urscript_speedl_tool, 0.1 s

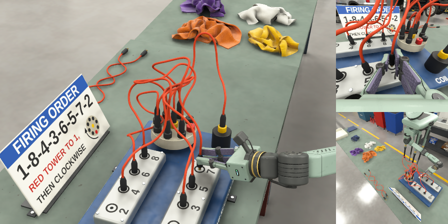R 100 790 936, -76 34 55, 58 -2 82, 14. Base. Camera 911, 0 57 82, 100 0 0

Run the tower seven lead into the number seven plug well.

speedl(in_tool([0.000, 0.000, 0.000, 0.00, 0.00, 0.00]), a=5)
rq_move(254)
set_base([0.000, 0.000, 0.00])
